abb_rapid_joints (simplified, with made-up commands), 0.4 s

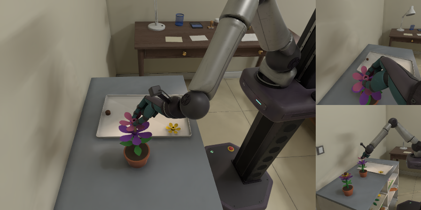R joints -9 46 27 90 97 -70 1, 646 120 1038, 66 0 -75, 0 -100 1, 8, tips 15 29 125, 16 60 127, 6 44 68, -10 41 60, -21 40 54. Torso joints 746. Base. Camera 672 592 1533, -15 -72 -68, -98 19 2
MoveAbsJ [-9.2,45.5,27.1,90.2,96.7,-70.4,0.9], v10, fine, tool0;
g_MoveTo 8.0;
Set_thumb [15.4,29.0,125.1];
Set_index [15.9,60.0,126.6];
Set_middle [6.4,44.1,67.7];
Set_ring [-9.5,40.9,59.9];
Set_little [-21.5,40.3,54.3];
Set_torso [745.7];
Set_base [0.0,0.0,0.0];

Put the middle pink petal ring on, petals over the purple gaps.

MoveAbsJ [-9.4,47.5,26.6,90.1,95.8,-69.6,2.3], v40, fine, tool0;
g_MoveTo 0.0;
Set_thumb [15.7,37.3,123.2];
Set_index [16.7,53.1,124.0];
Set_middle [6.3,44.0,67.5];
Set_ring [-9.6,41.0,59.8];
Set_little [-21.3,40.3,54.2];
